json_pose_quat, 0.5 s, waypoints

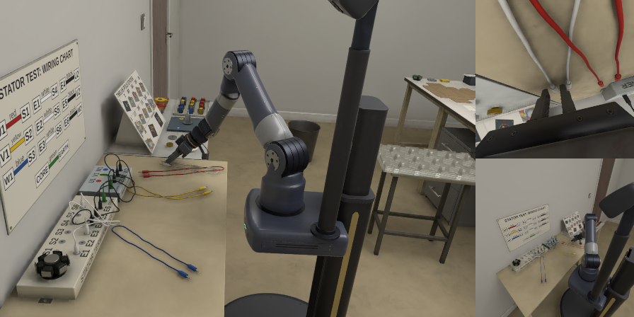R 476 -401 20, 70 -9 -71, 14 99 1, 22. Base. Camera 274 1225 794, -4 -91 -42, -100 2 7
{"arm": {"position": [0.476, -0.401, 0.020], "rotation": [0.379, 0.064, 0.923, -0.022], "gripper": 0.022}, "base": [0.000, 0.000, 0.000]}

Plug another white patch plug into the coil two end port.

{"arm": {"position": [0.479, -0.401, 0.011], "rotation": [0.381, 0.062, 0.922, -0.027], "gripper": 0.002}}
